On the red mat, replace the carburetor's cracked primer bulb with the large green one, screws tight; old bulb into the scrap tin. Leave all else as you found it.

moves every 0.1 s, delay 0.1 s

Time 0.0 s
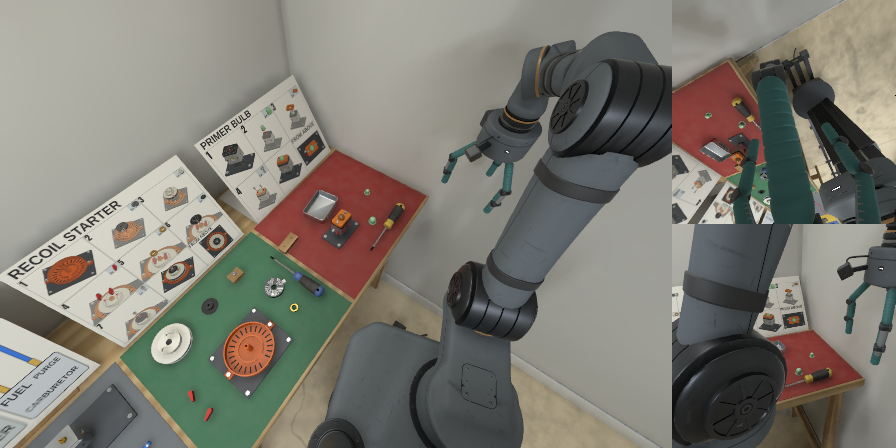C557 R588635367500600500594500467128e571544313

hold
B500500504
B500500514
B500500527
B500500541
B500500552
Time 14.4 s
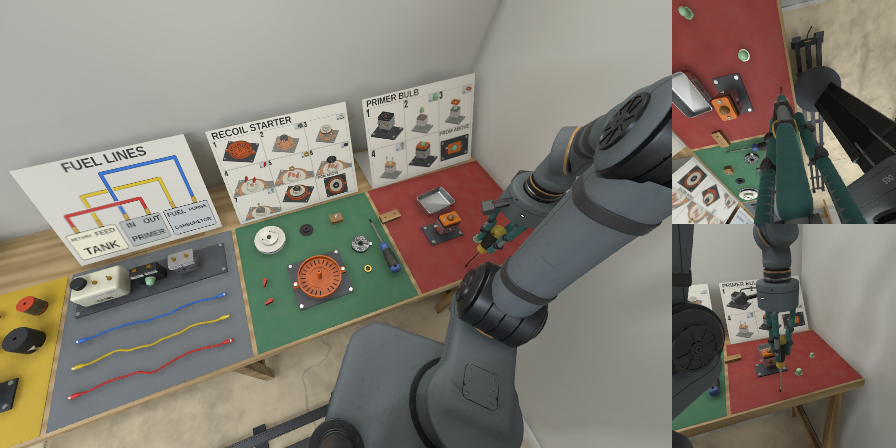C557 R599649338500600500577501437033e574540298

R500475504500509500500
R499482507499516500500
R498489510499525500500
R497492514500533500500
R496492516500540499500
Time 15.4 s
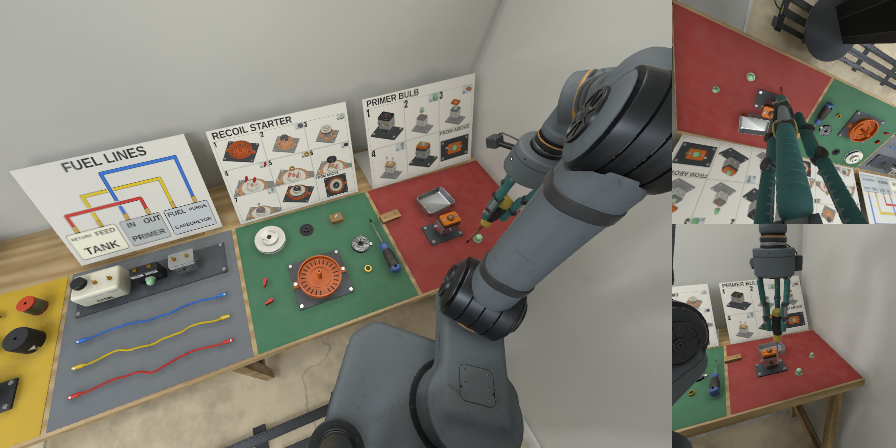C557 R596635351500600500474500404033e568541305

R496491518500547499500
R496491518500547500500
R496491519501547500500
R496491518500547499500
R496491518500547499500
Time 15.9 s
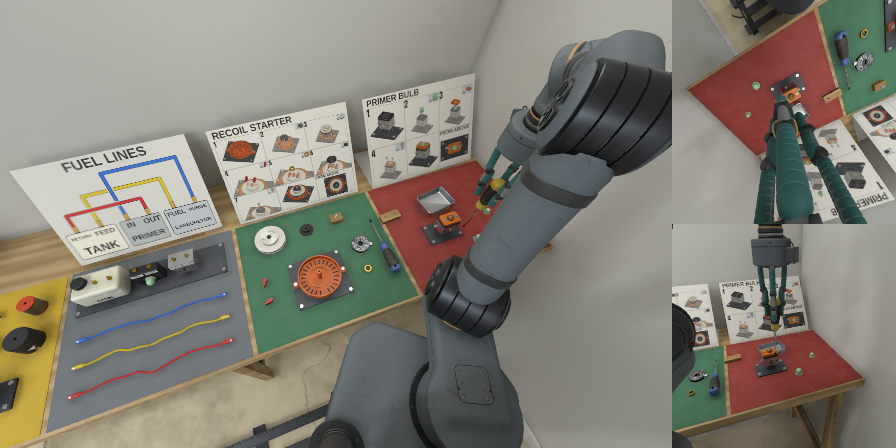C557 R594630361500600500409500459033e565544312

R495491518500545500500
R496492515500540500500
R498494512500533500500
R499498509500523500500
R499502505500514500500
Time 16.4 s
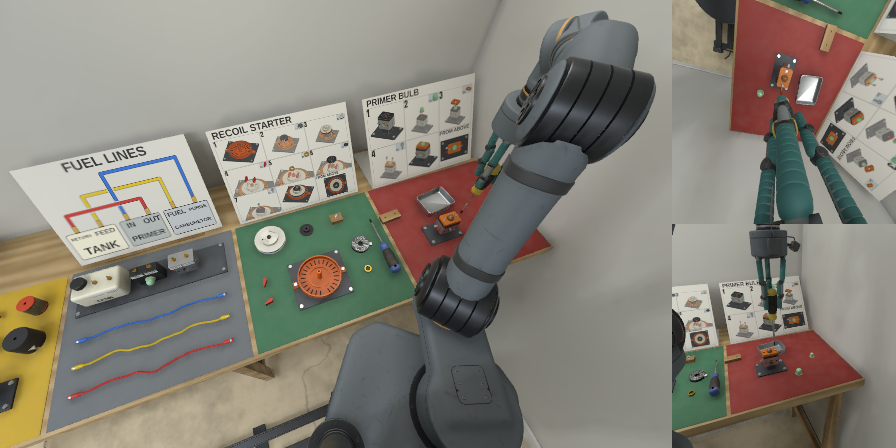C557 R592626369500600500405500530033e565547318

R499506502
R499507501
R500506500
R501504500
hold
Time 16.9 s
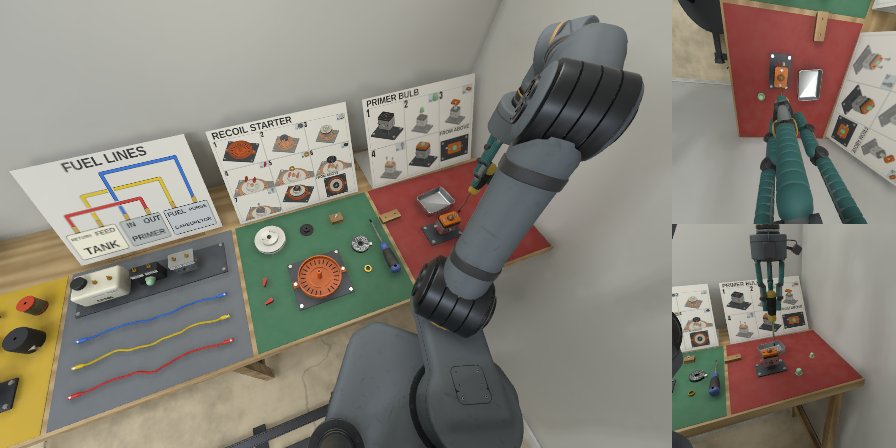C557 R592629370500600500407500538033e565547319

hold
R499500500
hold
R500500500500501500500
hold
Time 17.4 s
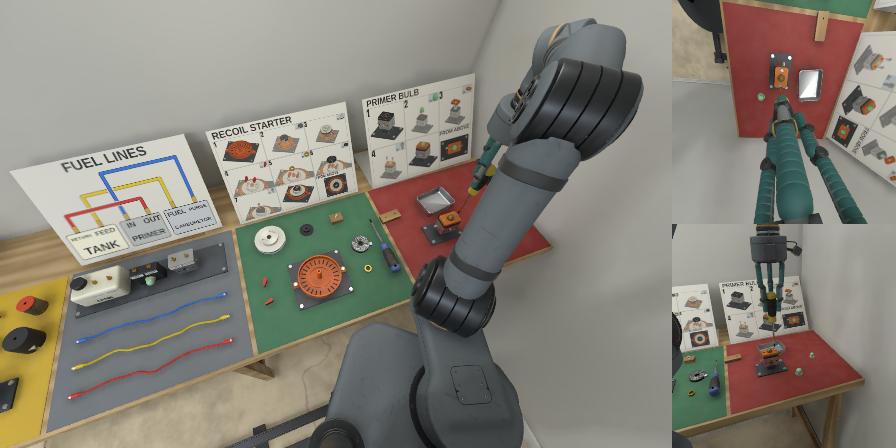C557 R592629370500600500408500539033e565547319

hold
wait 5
R499504499501500499500
R498508499
R498509499
R500509500500497500500
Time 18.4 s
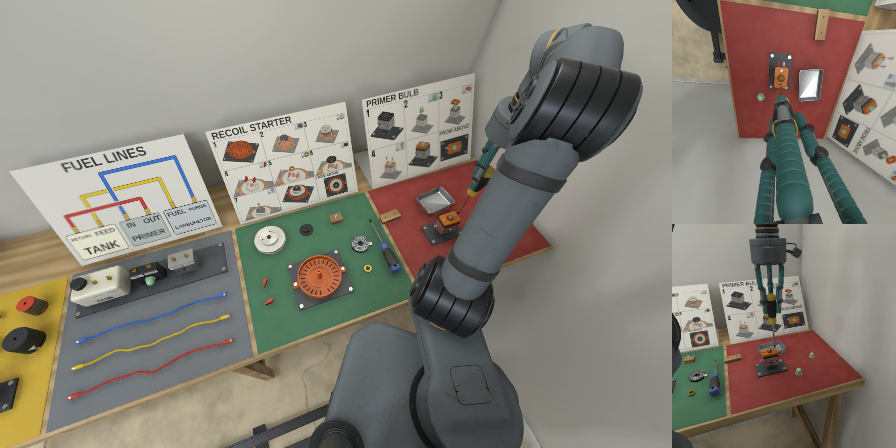C557 R591632370501600501408500539033e564547319

R502506500500483500500
R501504500500466501500
R502504500500455501500
R501503500500450500500
R501503500500449500500
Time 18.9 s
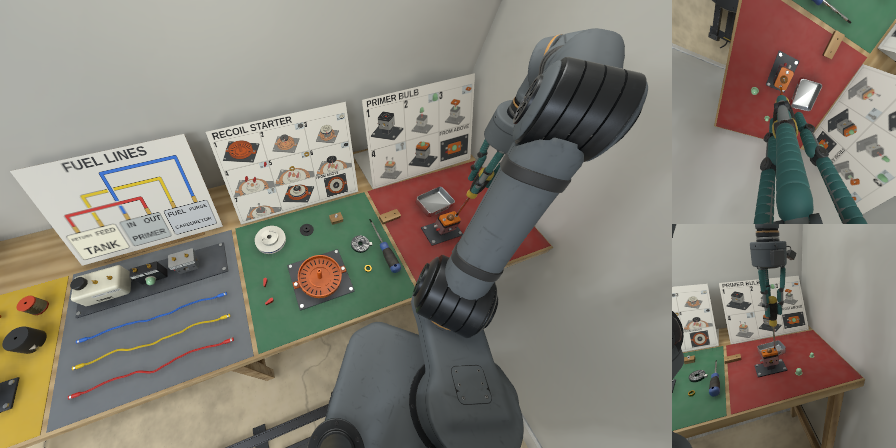C557 R592633370500600501401500487033e566546319

R501503501500448500500
R502503501499448501500
R501503501499448501500
R501502501500452501500
R500502500500459500500
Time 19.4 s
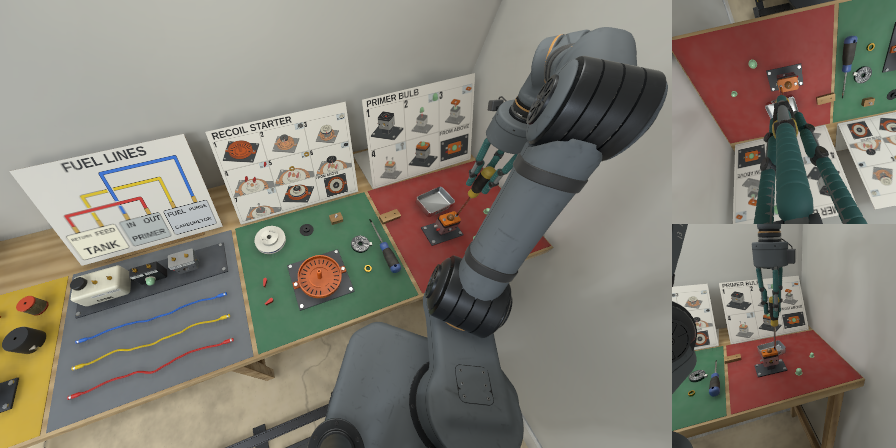C557 R593633371500600501453500412033e569546318

R500502500500475500500
hold
R500502500499498501500
hold
hold
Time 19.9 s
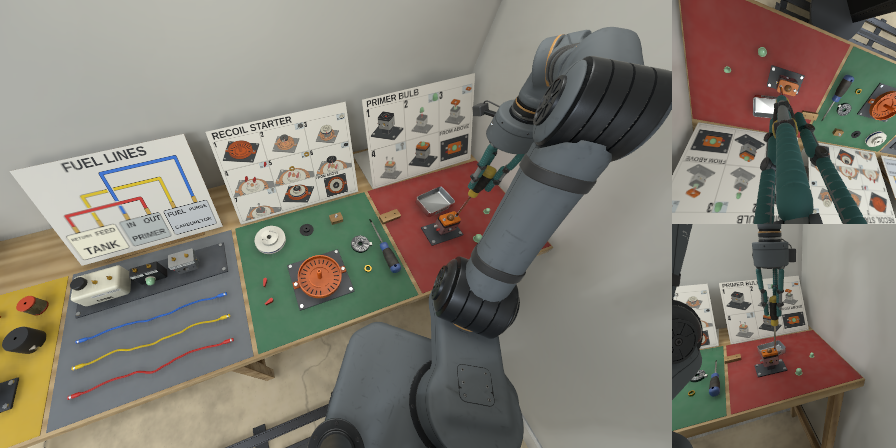C557 R593633371500600501482501402033e570546318

R499502501500482500500
R499502502500462500500
R499502502499450501500
R499502502499445501500
R499502501500442501500
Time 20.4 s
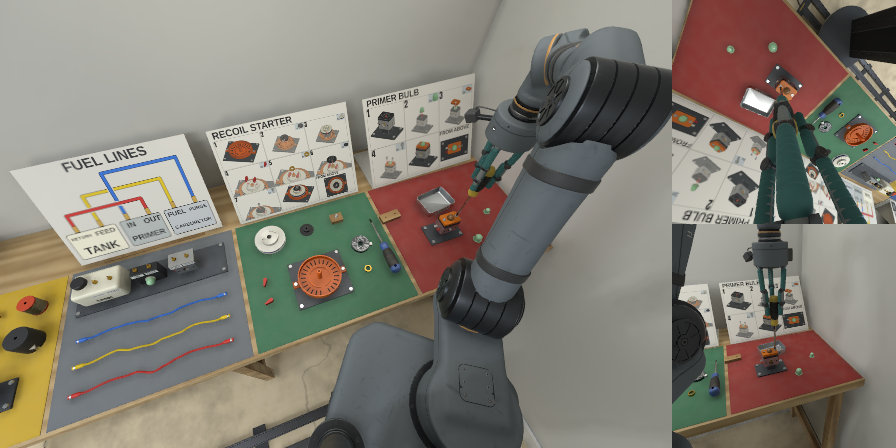C557 R593633372500600500538500407033e572546318

R499502501500442501500
R499502501500443501500
R498502501499442501500
R498502500500442501500
R498502500500443501500
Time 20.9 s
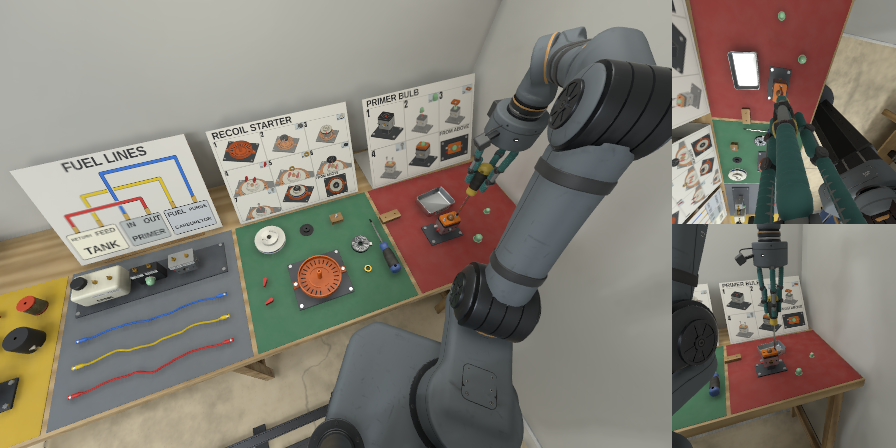C557 R592633372500600500600500500033e575546317

R498502499500442500500
R498502499499442500500
R499502499499442500500
R499502499499443501500
R499502498499443501500
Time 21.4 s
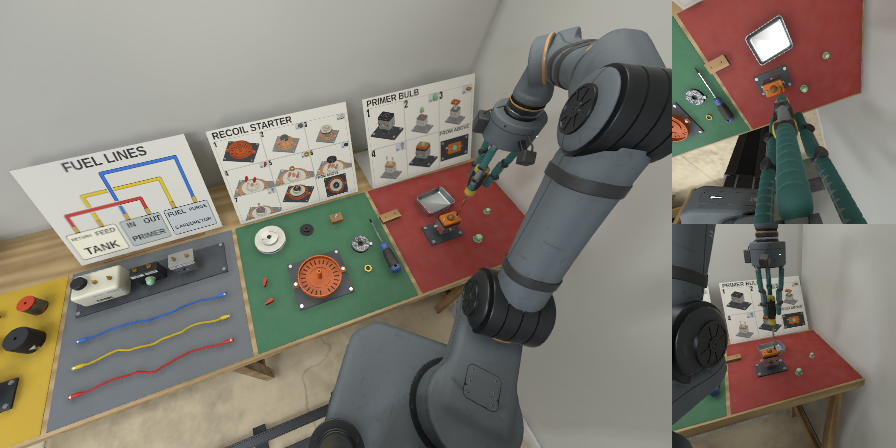C557 R591633372501600500557500582033e578546316

R499502498500443500500
R500502498500446500500
R500502499499455500500
R500502500499473500500
R500502500500490500500
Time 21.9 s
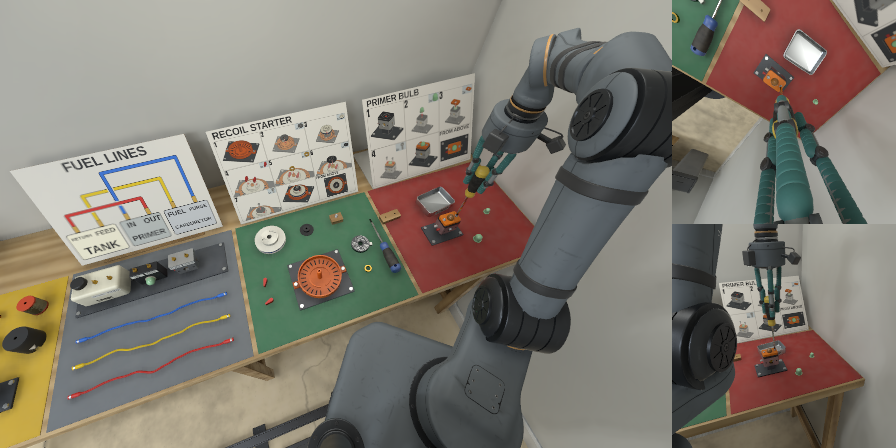C557 R591633371501600500469500595033e580547315

R500502500500498500500
hold
hold
R501498500
R501494499500503500500
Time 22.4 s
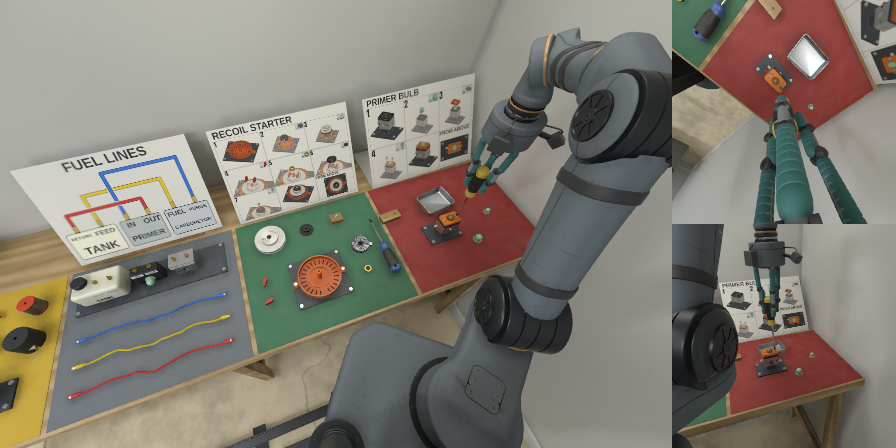C557 R591633371501600500465500594033e580546314

R501493500500520500500
R500496501500539500500
R500499502500551500500
R500500502500556500500
R500500501500559500500
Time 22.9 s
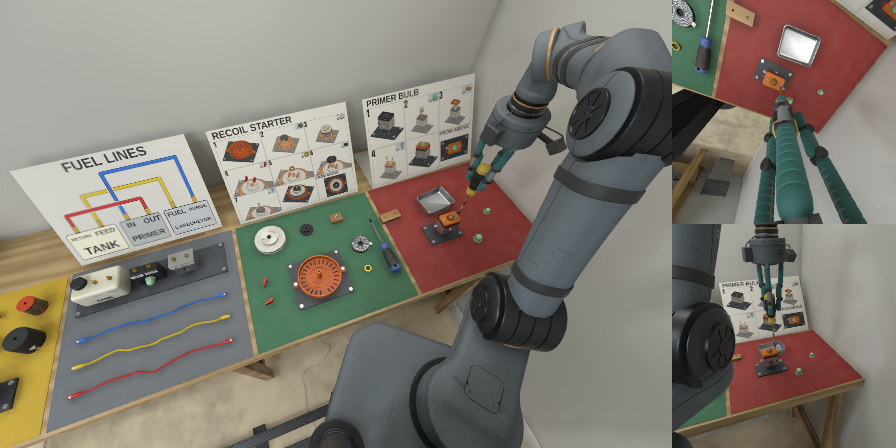C557 R591631371501600500525500597033e578546315

R500500501500558500500
R501504501500554500500
R501509501500544500500
R501507500500509500500
R499503499500472500500
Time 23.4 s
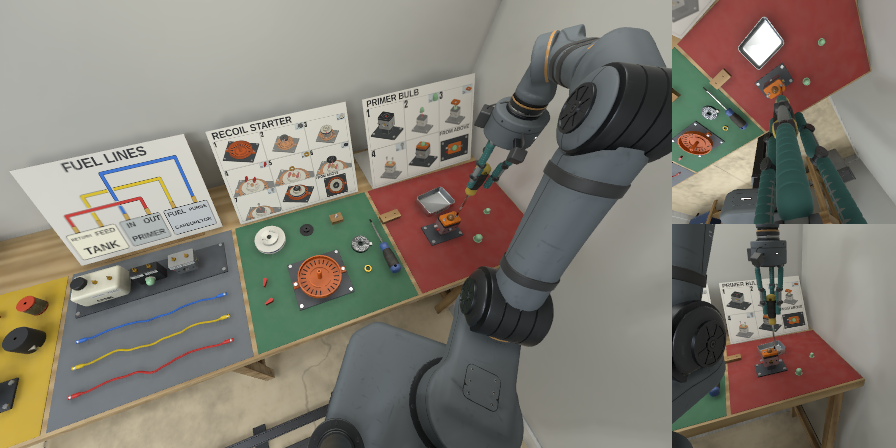C557 R591633372500600500592500540033e577546317

R499502499500450500500
R499502499500442500500
R500502499499439500500
R500502499500440500500
R500502498500444500500
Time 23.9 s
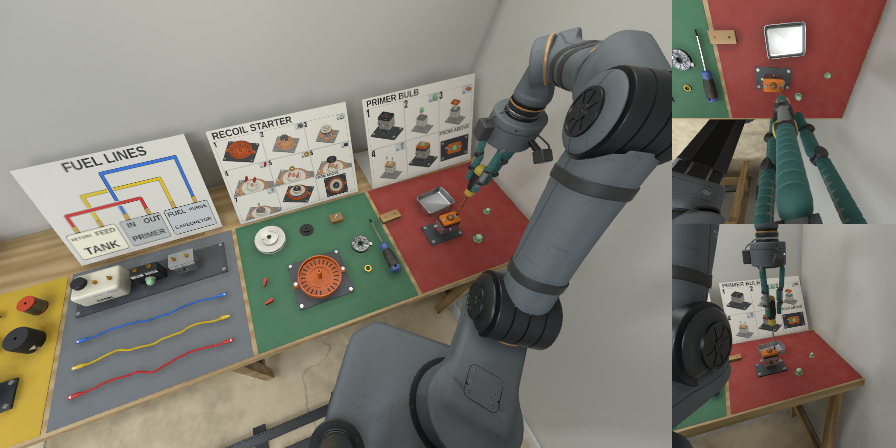C557 R591633371501600500521500598033e579546315

R500502499500452500500
R500502500500470500500
R500502500
R500502500500497500500
hold
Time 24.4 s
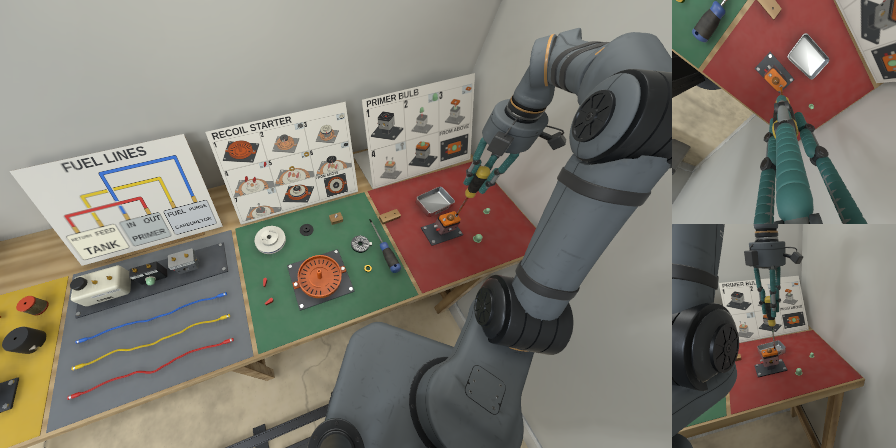C557 R591633371501600500466500594033e580546314

R500501500
R500498500
R500494500500503500500
R500493501500519500500
R500496501500538500500
